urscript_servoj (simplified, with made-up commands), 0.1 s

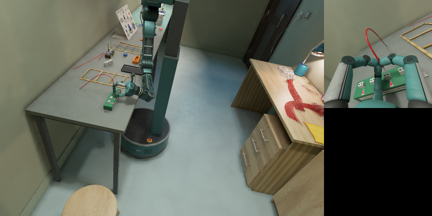R joints -107 15 59 -120 -93 -110, 208 387 898, 100 0 -8, -7 -52 -85, 3, tips 0 -8 136, 12 7 136, -7 4 136. Torso joints 645. Base. Camera -119 1406 1620, -1 -78 -62, -98 -12 16
servoj([-1.8676, 0.2647, 1.0362, -2.0865, -1.6235, -1.9220])
rq_move(250)
set_thumb([0.000, -0.008, 0.136])
set_index([0.012, 0.007, 0.136])
set_middle([-0.007, 0.004, 0.136])
set_torso([0.645])
set_base([0.000, 0.000, 0.0000])

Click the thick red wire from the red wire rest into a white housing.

servoj([-1.8683, 0.2697, 1.0280, -2.0803, -1.6260, -1.9185])
rq_move(255)
set_thumb([0.000, -0.005, 0.133])
set_index([0.005, 0.003, 0.132])
set_middle([-0.001, 0.000, 0.131])
set_base([0.000, 0.000, -0.0003])
